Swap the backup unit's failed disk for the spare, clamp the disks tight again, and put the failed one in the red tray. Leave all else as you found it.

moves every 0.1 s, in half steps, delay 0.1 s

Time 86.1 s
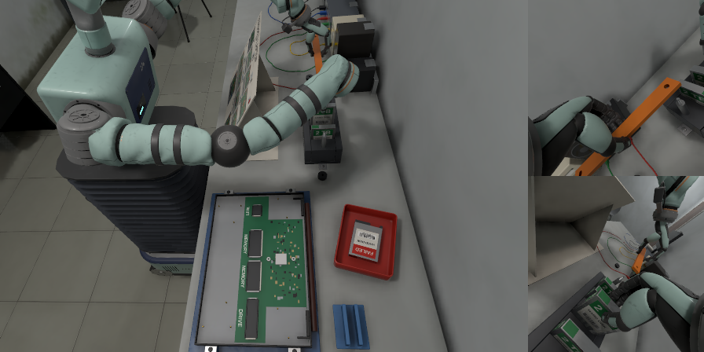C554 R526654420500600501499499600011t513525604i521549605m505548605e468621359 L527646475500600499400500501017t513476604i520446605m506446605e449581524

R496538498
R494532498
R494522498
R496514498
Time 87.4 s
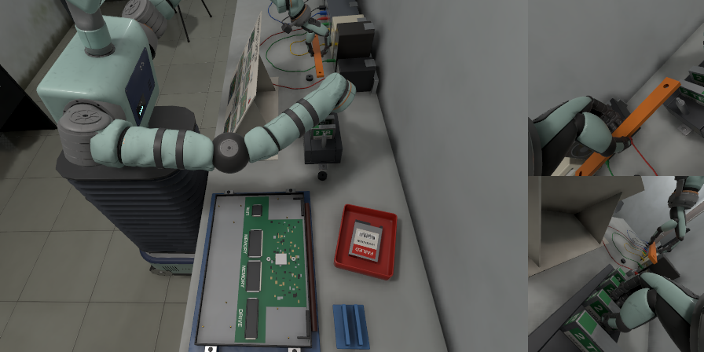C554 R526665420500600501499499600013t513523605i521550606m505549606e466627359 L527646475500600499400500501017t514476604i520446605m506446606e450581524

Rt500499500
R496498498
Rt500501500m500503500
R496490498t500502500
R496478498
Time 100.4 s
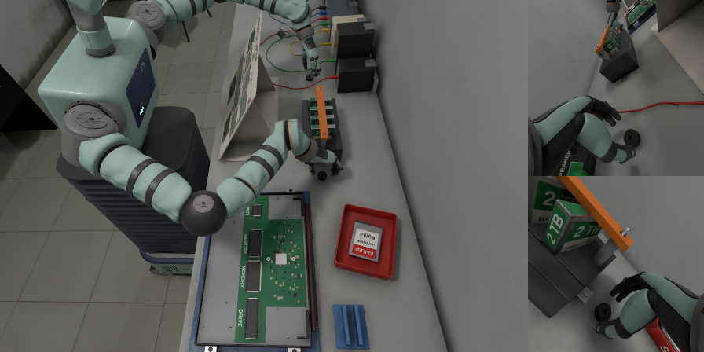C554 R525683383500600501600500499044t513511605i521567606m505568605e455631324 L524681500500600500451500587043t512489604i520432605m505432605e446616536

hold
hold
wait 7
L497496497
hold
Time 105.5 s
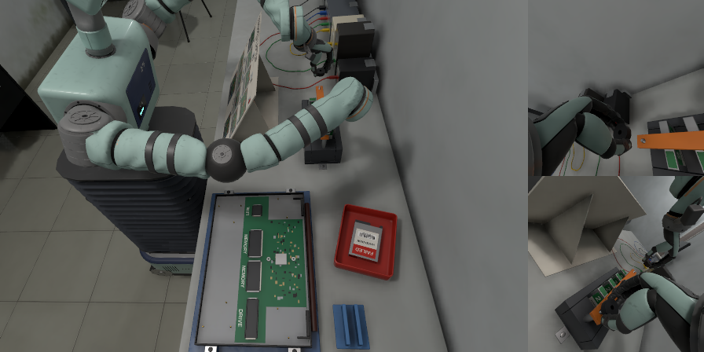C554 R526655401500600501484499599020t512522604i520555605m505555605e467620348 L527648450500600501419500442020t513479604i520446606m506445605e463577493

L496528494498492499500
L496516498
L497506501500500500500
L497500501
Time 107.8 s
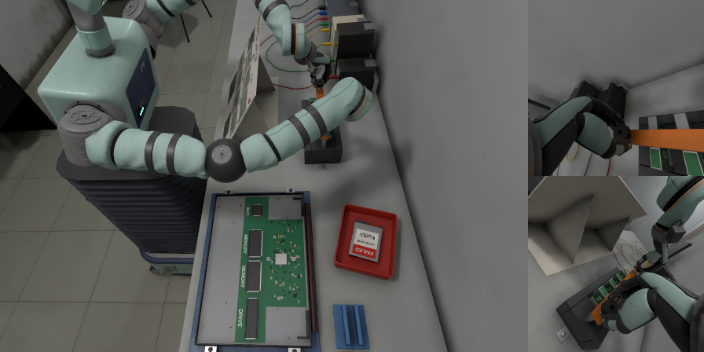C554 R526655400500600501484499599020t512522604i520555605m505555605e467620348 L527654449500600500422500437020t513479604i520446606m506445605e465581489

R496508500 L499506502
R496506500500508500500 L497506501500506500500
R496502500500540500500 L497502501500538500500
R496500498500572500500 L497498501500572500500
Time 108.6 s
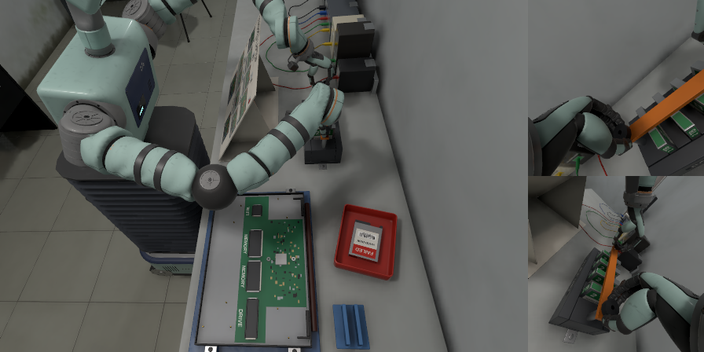C554 R526657400500600500546500589020t511522604i520555605m505555605e461622332 L527656449499600501400500495020t514479604i520446605m506446605e463586505

R496498500500590500500 L497496503500592500500
R496498500500584500500 L497496503498586499500
R497498501501552498500 L499496502496552498500
R497498501501518498500t504510497 L499496502498518499500
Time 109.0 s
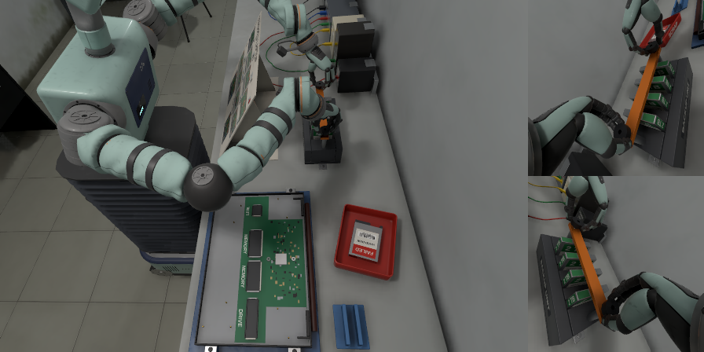C554 R526657400500600500591500540020t511523604i520555605m505555605e461615330 L527657449500600501420499560020t514478604i520446606m506445605e460594516

hold
hold
hold
hold
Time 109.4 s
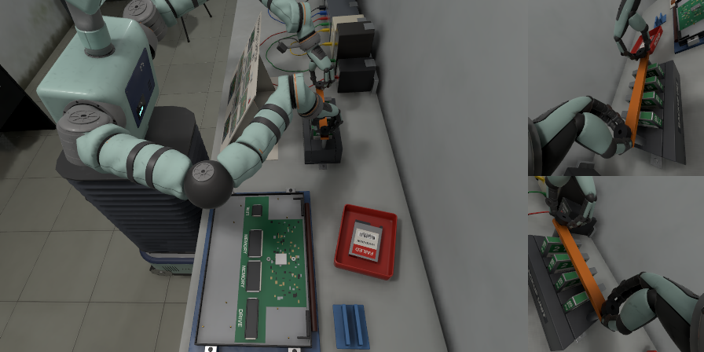C554 R526657400501600501594499533020t512522604i520555605m505555605e461615330 L527656449500600500425500566020t514479604i520446606m506445605e460596517

hold
R499498502t502505499i499496499m500498499 L500496500t499495499i500504499m500502499
R505496504t500499500i500499500m500499500 L505498498t500499500i500500501m500501500
R507496518500498500500i500501500m500501500 L519498501500496500500t500501500i500499500m500499500
R513498531500494500500t501500500i500503500m500503500 L531498504500494500500i500497500m500497500
R526498531500492500500t502502500i500504500m500504500 L537498494500494500500t499498499i500497499m500496500
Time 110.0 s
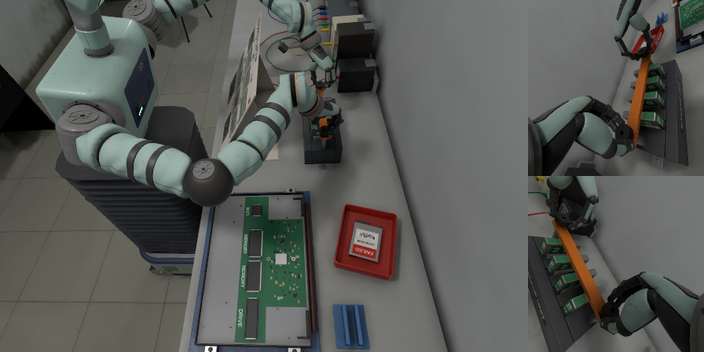C554 R527657402500600501594499534024t510517604i520554605m505554605e462615332 L529656449500600500424500565025t516484605i520446606m506446605e461596516

R537498520500494500500t502503499i500504500m500504500 L535498478500492500500t499497499i500496500m500496500
R539498499500494500500t499500499i500509500m500508500 L523498466500492500500t500501499i500490500m500491500
R532496481501492498500t498498499m500508500 L504498460501492498500e514492467
R513496469499492497500 L483496464501492498500t503502500e506486481
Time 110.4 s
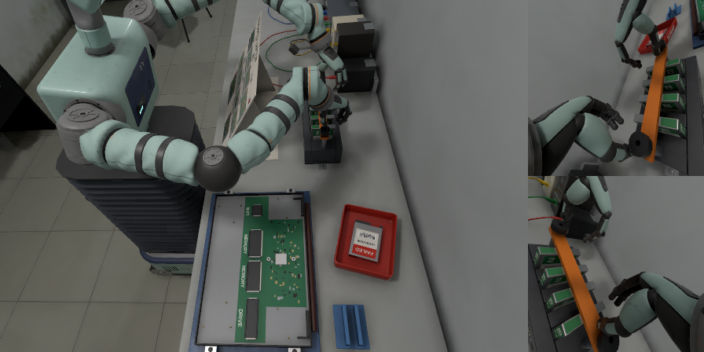C554 R534657407499600501592501539031t515516604i520560605m505560605e465616339 L536657447499600500420499561034t511487604i520440606m506440605e464598509

R496496464499494497500t496495500 L467494475500492500500e497484497
R477496468501492498500t495492501 L461494494500492500500t509506502e492484509
R464496478501492498500t495489501 L460496513500492500500t509512502e488486519
R460496498501492498500t499487501 L472500530500492500500t506517502
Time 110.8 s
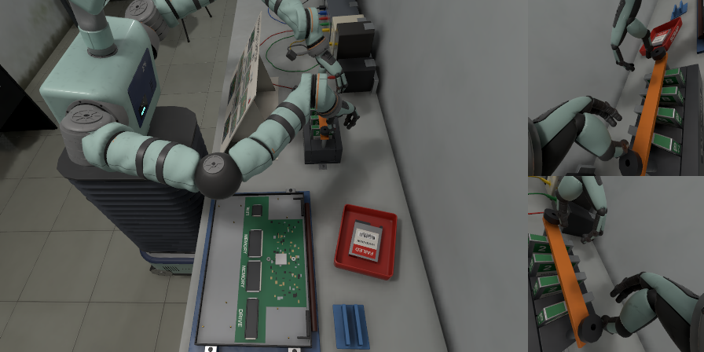C554 R535657400500600501590500544033t511520603i520566605m505566605e463616335 L533656442500600500417500556029t511477603i520434606m506435605e464593508

R466496518500492500500t501491500 L492500540498492499500t500517501
R482498532497494501500t502499500 L513502536500492500500t497512500
R499498534498494499500t503504500 L527502522500492500500t495502500
R515498526500492500500 L530500502500494500500t496495500
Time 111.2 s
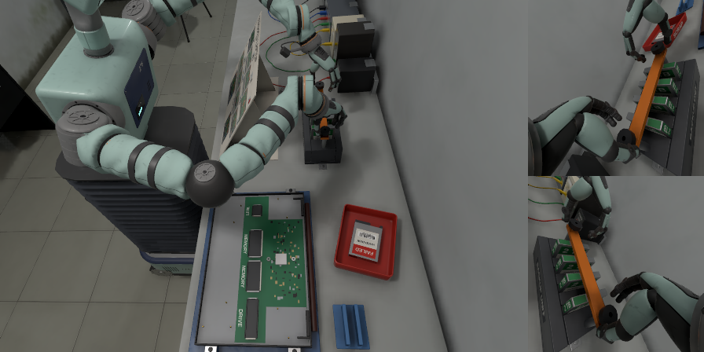C554 R528657403500600500587500549045t511508604i520566605m505566605e462617333 L530656449500600500414500551046t517494605i520434606m506435605e461592513

R523498516502492501500t501506500 L528496486500494500500t496492500
R527496503501494498500t499508500 L515496474500492500500t498491500
R529496488501494498500t497509500 L505496467501492498500t501490500
R518498473500492500500t494508500 L487496469501492498500t505491500
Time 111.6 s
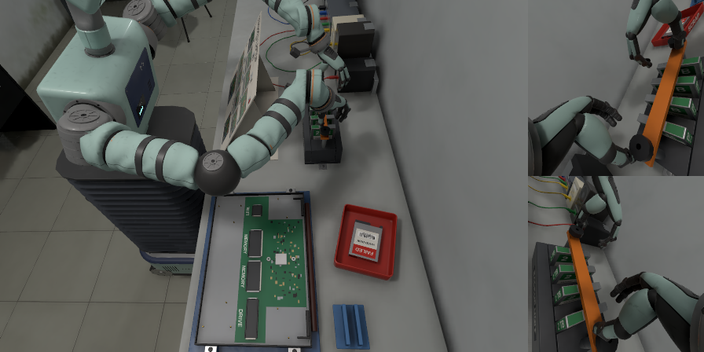C554 R532657408500600500585500553044t518509604i520566605m505566605e464617339 L536657448500600500412500547045t508492604i520434606m506435605e464594508

R503500462500492500500t492504500 L472498473500492500500t507494500
R486500461501492498500 L462498486500492500500t509500500
R470498472501492498500t494495500 L461498505500492500500t509507501
R460496492500492500500t497491501 L470498524500492500500t507513502
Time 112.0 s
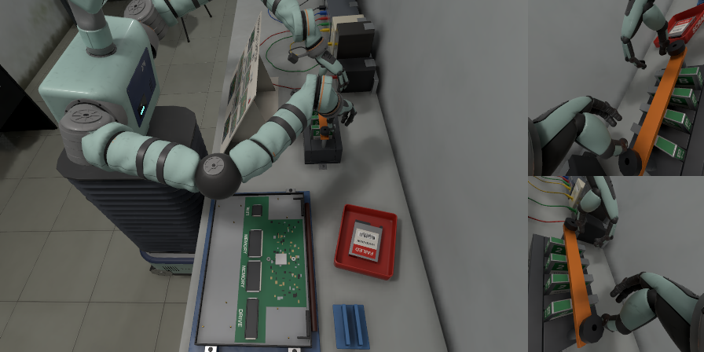C554 R535657402500600501582500558030t512523604i520566605m505566605e463618335 L534657443500600500409500542027t511474602i520434606m506435605e464591507

R461496510500492500500t500490501 L484500537500492500500t502516502
R476496527500492500500t503492501 L503500538500492500500t497516502
R491498537500494500500t505495500 L521502533500494500500t493513501e503506497
R509500536499494502500t505499500 L532502518500494500500t492507501e509506484
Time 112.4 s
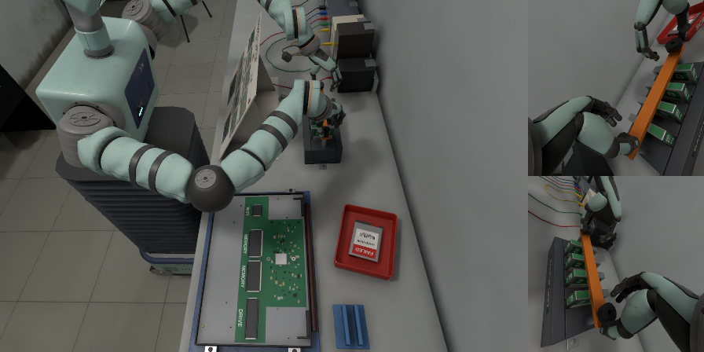C554 R528657402501600501578499563042t508511604i520566605m505566605e462619332 L530656448500600500407500536041t524488604i520434606m506435605e462590511

R523500527499492502500t506503500 L535500500500492500500t491499500
R530498511500492500500t504507500 L527498483500492500500t491492500
R531498494501494498500t500510500 L512498471501494498500t494486500
R523498477501494498500t495510500 L493498465501494498500t500485500
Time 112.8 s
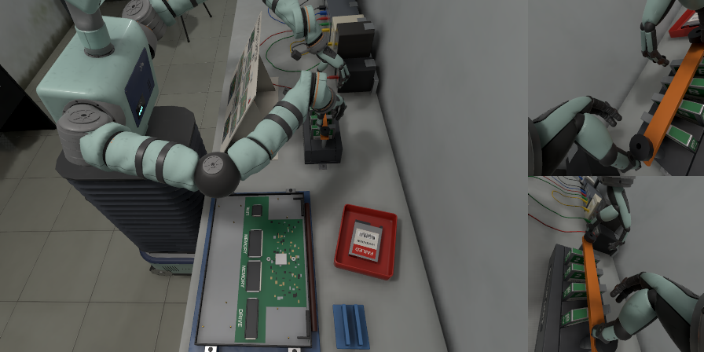C554 R531657409500600501574500567048t518505604i520566605m505566605e464619339 L537657450499600500405500531053t509500604i520434606m506435605e464591507

R511498463499492497500t492507500 L477498468500492500500t505486500
R491498459500492500500t491502500 L466496479500492500500t511490501
R474500463500492500500t491496500 L459496494500492500500t516497502
R463498480501492498500t494490501e490500472 L462496508500490500500t518505503
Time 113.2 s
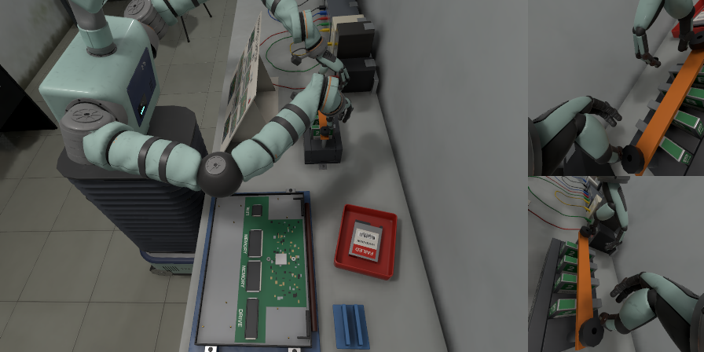C554 R534657404500600500571500571029t514524603i520566605m505566605e464620337 L535657446500600500404500527030t499477601i520434606m506435605e464589504

R457496495501494498500t499486501 L468498519500490500500t518515504
R463494495500494500500t503487501 L468500519500492500500t516524505
R473494491500492500500t506491501 L466502514500492500500t511532506
R483494493t505498501 L469500506t509541508
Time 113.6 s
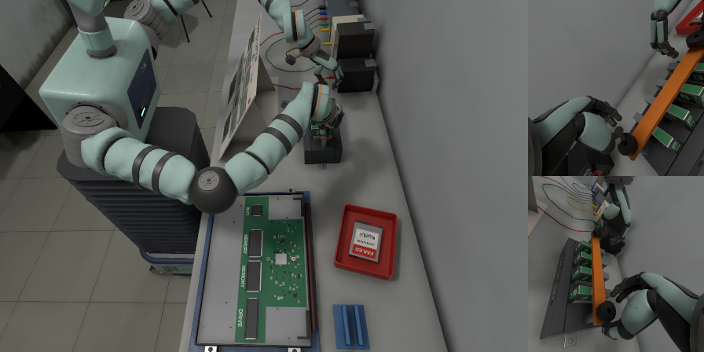C554 R528658401500600501567499574040t507513604i520566605m505566605e461619330 L531657448500600501402500521011t515459596i520434606m506435605e462587508

Rt503502500 Lt506550508
Lt504557507
Lt502564504
Rt501501500 Lt501566502
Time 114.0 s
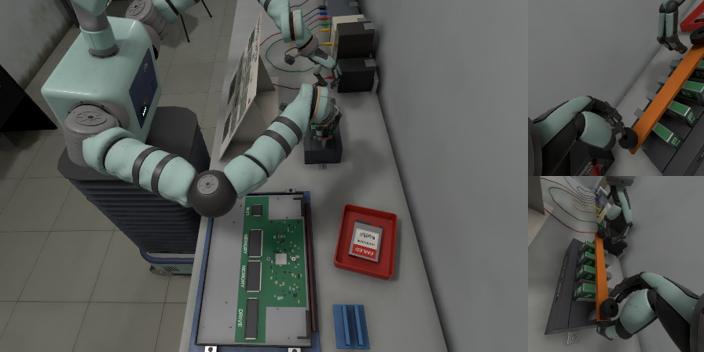C554 R527658400500600501565500576041t512512604i520566605m505566605e460619329 L530657450501600500402500518009t520456596i520434606m506435605e461586509

L474502504t497565500
Lt491517497
Lt491480503
Lt492472504
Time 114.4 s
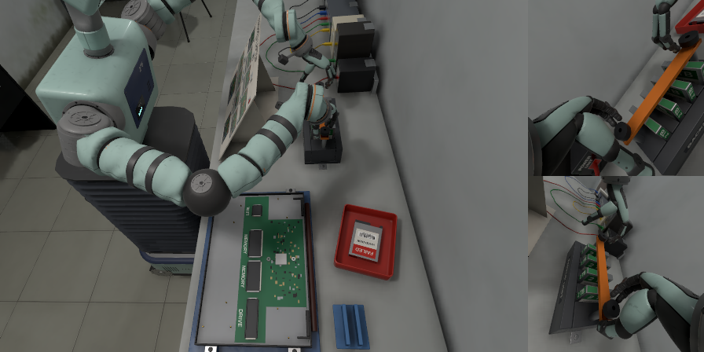C554 R525656400501600501565499576040t513513604i520566605m505566605e460619329 L526656450500600500402500519070t521517601i520434606m506435605e461586510

Lt495478502
hold
hold
R496494500 L494494500
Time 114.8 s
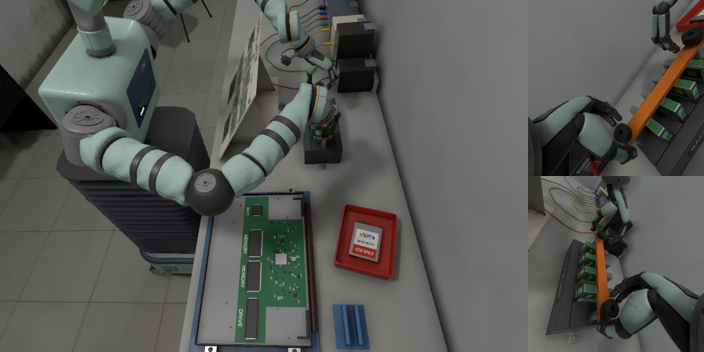C554 R526657400500600501565500576040t513513604i520566605m505566605e460620329 L528657449500600500402500519042t513489605i520434606m506435605e461586509

L494494500
R498496499
hold
hold
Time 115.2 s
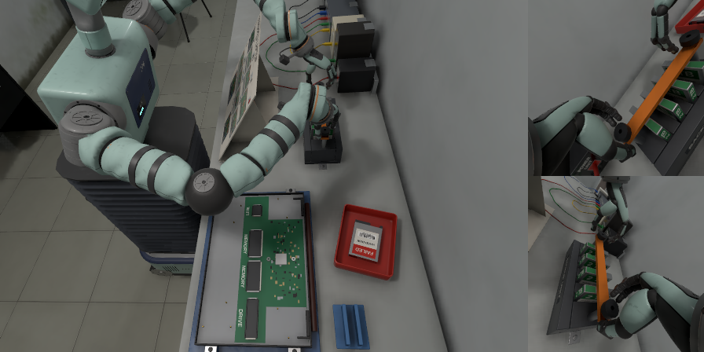C554 R526657400500600501565499576040t513513604i520566605m505566605e460620329 L527657449500600500402500519041t513488605i520434606m506435605e461586509

hold
R505498509 L510498498
R510498517 L522500499
R502498525500494500500 L524502510500492500500
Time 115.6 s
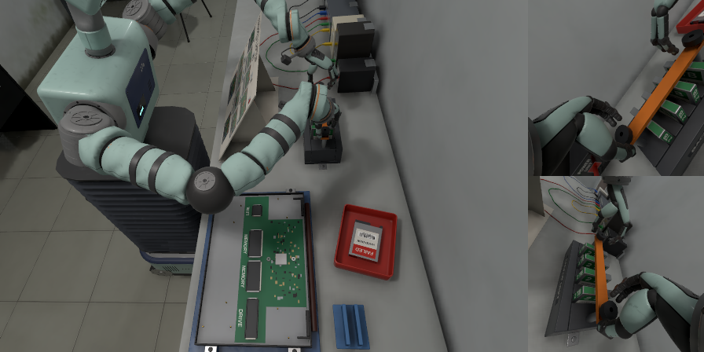C554 R527657401500600501565499576040t513513604i520566605m505566605e461620330 L528657449500600500402500519041t513488605i520434606m506435605e461586509

R492498529500488500500 L524500521500486500500
R497496533500488500500t501504500 L528498516500484500500t499495499
R510498533500488500500t501506500 L533498505499482497500t499492499e513502469
R523498523501486498500t500509500 L528498490499482497500t501489499e515500461
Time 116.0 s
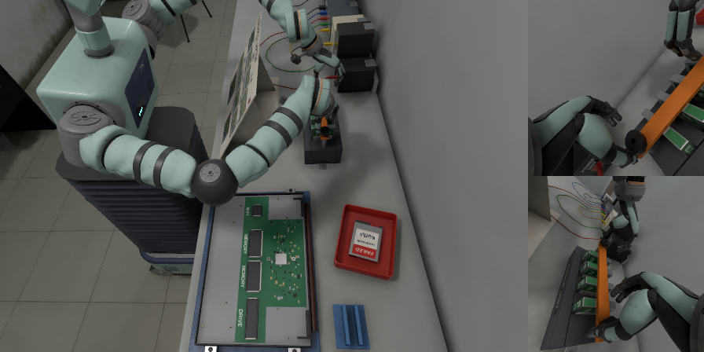C554 R527657407500600500559500581047t514507604i520566605m505566605e463620335 L534657452500600500400500509048t510495604i520434606m506435605e463588507

R529498508501486498500t498510500 L517498475500482500500t505489500
R527498488501486498500t494509499 L500498470500480500500t507491500
R516498472500486500500t493504499 L482498471501480498500t508496500
R500498465500486500500t494500500 L467498481501482498500t507501501
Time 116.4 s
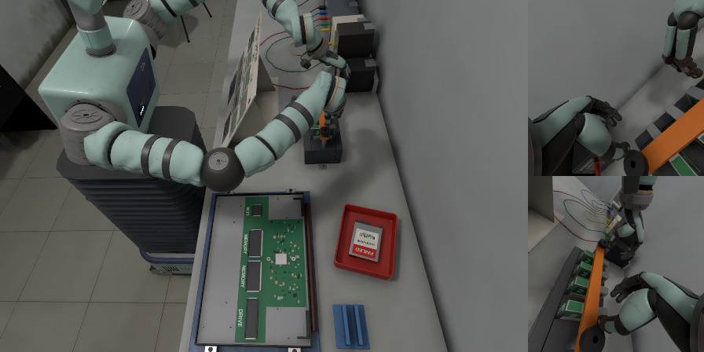C554 R533657408500600500550500586035t515519604i520566605m505566605e465621342 L537657448500600500400500495032t510479603i520434606m506435605e465587499

R483496469501486498500t496497500 L460496496500482500500t505505501
R470494479501486498500t498495501 L463496515500482500500t502509502
R465494490500488500500t501493501 L474498530502482501500t499511501
R465496507500488500500t503493501 L492498540502482501500t496511501
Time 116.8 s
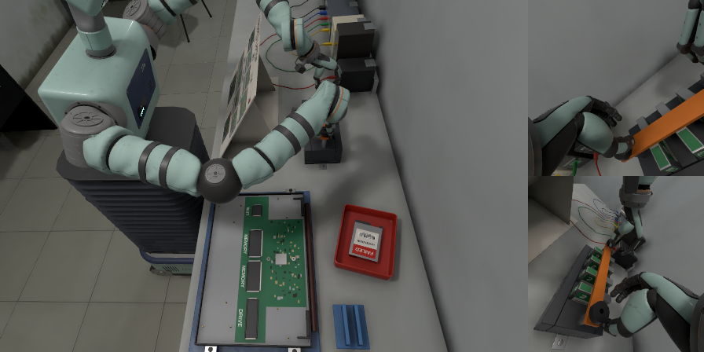C554 R530657402500600501541499591035t507518604i520566605m505566605e464622338 L531657448500600500402500482033t521480604i520434606m506435605e464583498

R469498522500486500500t505495501 L509498541500482500500t492508500
R482498532500486500500t506498500 L521500533500482500500t491502500
R497498538499488502500t505501500 L531500520500484500500t490494500
R512498533499488502500t503503500 L533500503501482498500t490486500
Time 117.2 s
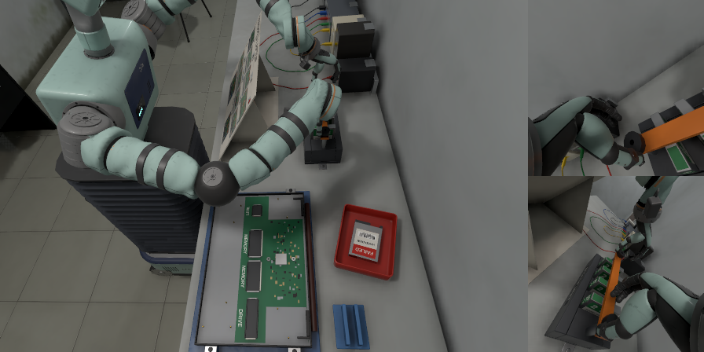C554 R524657406501600501532499595045t513508605i520566605m505566605e463623337 L532657454500600500405499469055t516502604i520434606m506435605e464583499

R525500524500486500500t501506500 L528500486501482498500t496481500
R530500506500486500500t498507500 L512500472500482500500t506481500
R528498486501486498500t493506500 L495500465500480500500t512486500
R515500469501486498500t491502500 L498498464501480498500t517492501
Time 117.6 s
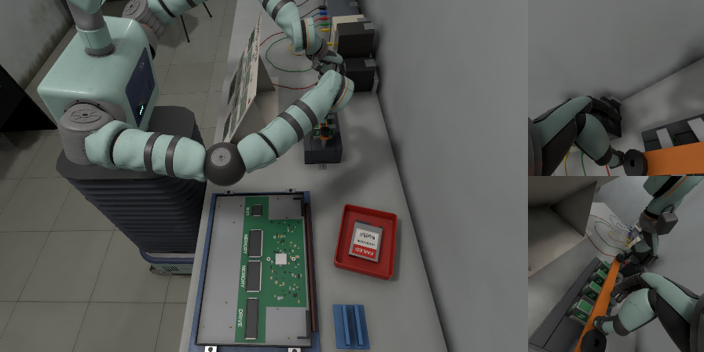C554 R529657411500600500522500598038t519515605i520566605m505566605e466622347 L537657452499600500410499457037t497484602i520434606m506435605e466585492

R504498460500488500500t492499500 L504498465501482498500t518500502
R488498462500488500500t494495500 L483498473501482498500t511505502
R473498471501486498500t498491500 L456496486501482498500t502507502
R464496487499486497500t501491500 L447492508500482500500t497507501
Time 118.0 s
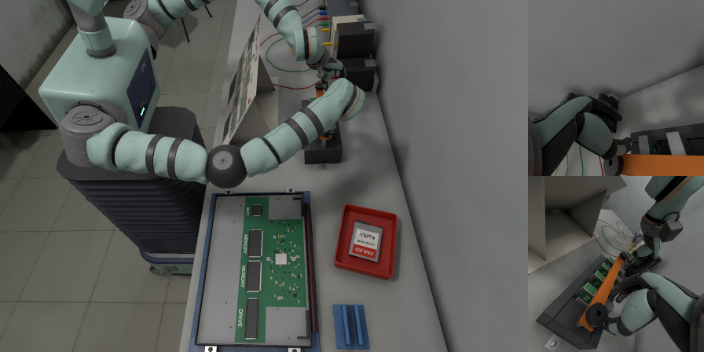C554 R530657404500600501512499599034t508519604i520566605m505566605e466622346 L535658446500600500417500445033t517480604i520434606m506435605e467585484

R462496503498488499500t504492500 L452494525500482500500t496506501
R468496519499488502500t506496501 L473496523
R476496527499486502500t507500501 Lt499502500
R473498519500486500500t506505501 L498498504
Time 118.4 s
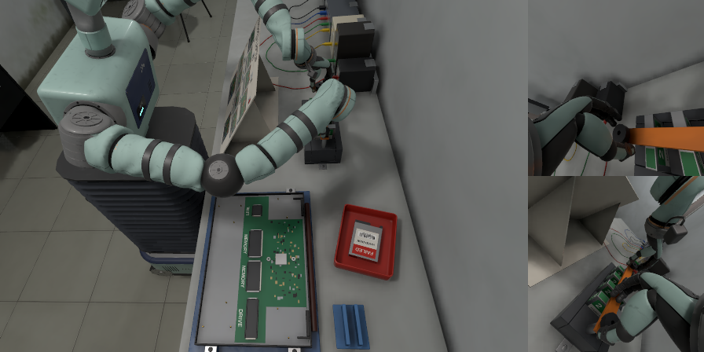C554 R523657405500600500501500600048t509505604i520566605m505566605e465624342 L527657449501600500422501437040t513487605i520434606m506435605e465580486

R470498505502488501500t504508500
R488496477500488500500t502506500
R509496458500486500500t499503500
R529498467500486500500
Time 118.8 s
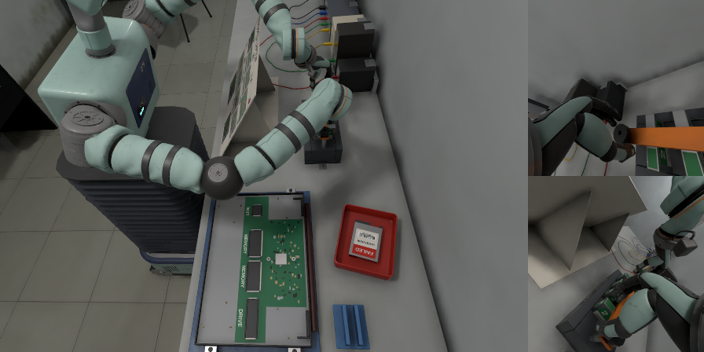C554 R520657403501600500491500600041t514512604i520566605m505566605e464625341 L527657449500600500422500437040t513487605i520434606m506435605e465580486

R541498485500488500500
R527496498
R506496502498498499500
hold
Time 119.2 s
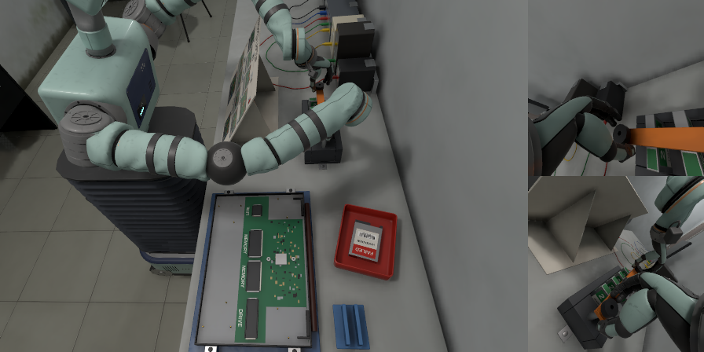C554 R526657400500600501484499599040t513513605i520566605m505566605e466622348 L527657449500600500422500437040t513487605i520434606m506435605e465580486

hold
hold
hold
hold
hold
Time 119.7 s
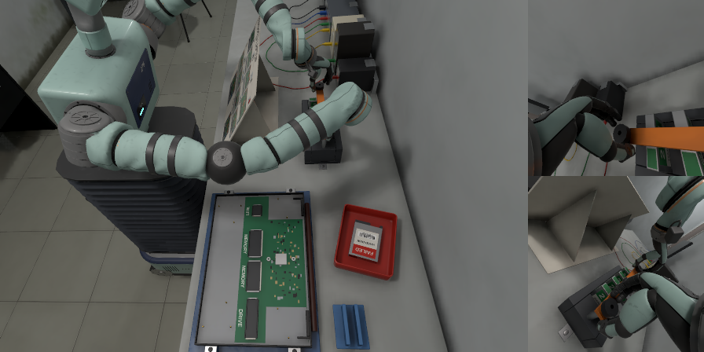C554 R526657400500600500484500599040t513513605i520566605m505566605e467622348 L527657449500600500422500437040t513487605i520434606m506435605e465580486

hold
R497498501 L500498500
L502500501
hold
hold
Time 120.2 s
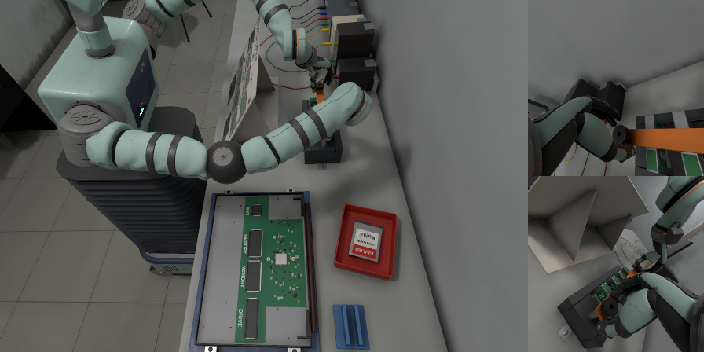C554 R527658400500600500484500599040t513513605i520566605m505566605e467622349 L528658449500600500422500437040t513487605i520434606m506435605e465580486

hold
R495498502t500504500i500496500m500496500 L494496500500508500500t500495500i500505500m500504501
R494500504t500505500i500495500 L493496501500516500500i499503499m500501500e498498510
Rm500496501 L495496502500514500500t501487498i499507499m499505499
Rt500504500i500495500m500496501 L496496500t500497500i500504500m500504500
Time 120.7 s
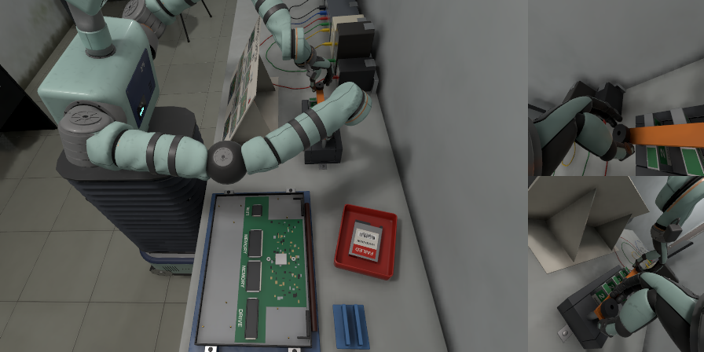C554 R526658401500600500484500599035t513515605i520563605m505563605e467622349 L527658449500600500418500442035t513484605i520437605m506437605e465579487

Rt500504500i500496500m500496500 Lt500496500i500504500m500504500
Rt500504500i500496500m500495500 Lt499503501i500503501m500504501
Rt500504500i500496500m500494500 Li500504500m500504500
Rt500499500i500496500 Li500505500m500505500
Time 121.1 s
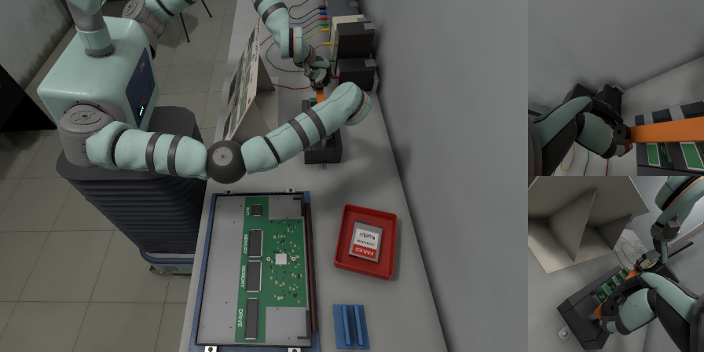C554 R526658401500600500484500599026t513519605i520558605m505558605e466622349 L527658449500600500417500444026t513480605i520442605m505441605e465579488

Ri500495500m500495500 Lt500501500i500506500m500505500
Ri500501500m500494500 Lt500495499i500502500m500501500
Lt501484496i499506498m500505498
Rt500507499i499496499m500498499 Lt502476492i498510496m499509495
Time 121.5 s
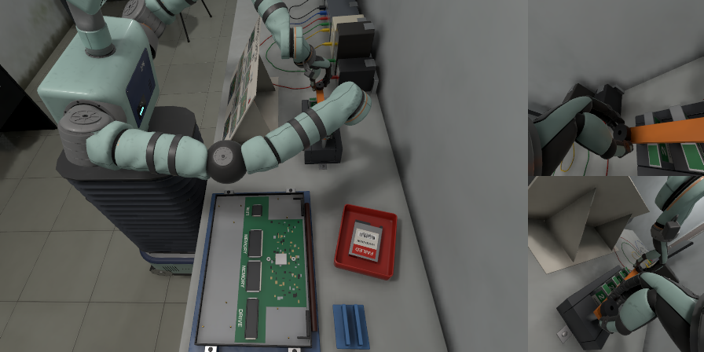C554 R526658401500600500484500599023t513518605i520555606m505553606e466622349 L527658449500600500417500444024t513482605i520445606m505445606e465579488

Rt501516496i499491498m500495496 Lt503473490i498513495m499511494
R496498498500506500500i499492498 L498496499500506500500t503475491m499511495
R496496498500536500500t501516496i499492498m500493497 L498496499500538500500t503475491i498514495m500511496
R496496498500566500500t501517495i499491497m500492496e481510431 L497496501500572500500
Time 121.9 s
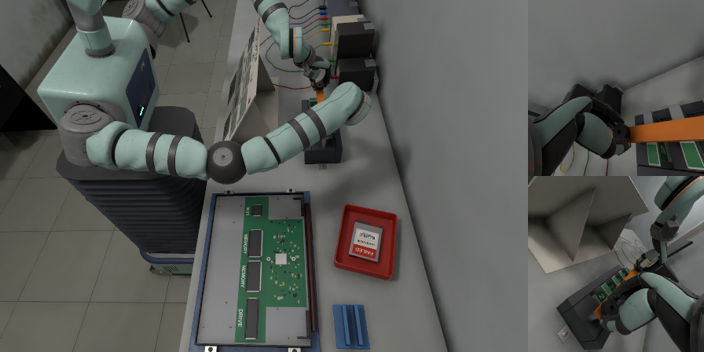C554 R526658401500600500486500599020t513521604i520554605m505552605e466622348 L527658449500600500416500446019t512478604i520446605m505446604e465579488

R496496500500580500500t502520494i498489497m500491496 L497496501500588500500
R496496500502582501500t504522493i498488496m500489495 L498496499498592499500
R496496500503582499500t505525492i498488496m499488495 L497496501497592501500
R496496500500584500500t506526491i498488496 L496496500499592502500
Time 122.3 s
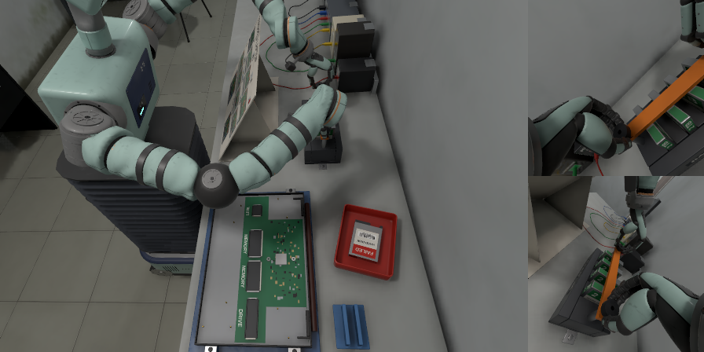C554 R526658401500600500541500591019t510521604i520553605m506552605e462623333 L527658449500600501400500504019t514478604i519446605m505447604e462584506

R494496500500584500500 L496496498500592500500
R495496502501582498500 L496496498498590499500t497475491i499515495m500509496
R495496502502582501500 L497496501501590498500t494478492i499512496m500508496
R495496502502582501500 L497496501501586498500t491477491i499513495m500509496
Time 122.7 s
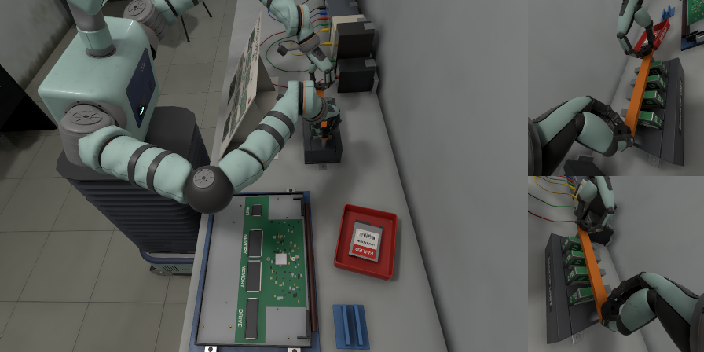C554 R526658400500600500587500549018t510522604i520553605m504552605e461617329 L527658449499600500426499567017t520476604i519446605m505448604e460594516

R496496505500584500500t507525491i498486495 L497496501498556499500t490476490i498514495
R496496505498578499500 Lt488476490
R496496505498548499500 L497496503500506500500
R496496505
